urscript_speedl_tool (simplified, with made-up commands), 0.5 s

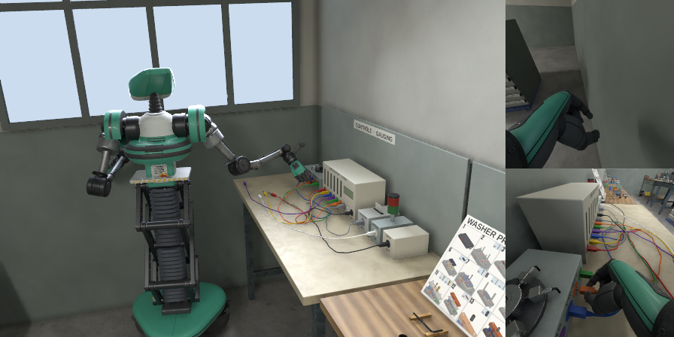R 285 792 2245, 56 82 11, 10 6 -99, 0, tips 13 42 121, 15 63 126, 7 45 63, -10 43 56, -22 41 51. L -876 750 2327, -18 81 56, 95 -2 33, 13, tips 15 -27 125, 15 -66 125, 6 -43 74, -10 -40 66, -22 -39 60. Base. Camera 850, -1 30 95, 100 5 0

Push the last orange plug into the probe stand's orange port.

right: speedl(in_tool([0.007, -0.007, 0.004, 0.00, 0.00, 0.13]), a=5)
right: rq_move(253)
right: set_thumb([0.000, -0.004, 0.004])
right: set_index([0.001, -0.002, -0.002])
right: set_middle([0.000, 0.000, 0.000])
right: set_ring([0.000, 0.000, 0.000])
right: set_little([0.000, 0.000, 0.000])
left: speedl(in_tool([0.000, 0.000, 0.000, 0.00, 0.00, 0.00]), a=5)
left: rq_move(221)
left: set_thumb([0.000, 0.000, 0.000])
left: set_index([0.000, 0.000, 0.000])
left: set_middle([0.000, 0.000, 0.000])
left: set_ring([0.000, 0.000, 0.000])
left: set_little([0.000, 0.000, 0.000])
set_base([0.000, 0.001, 0.000])
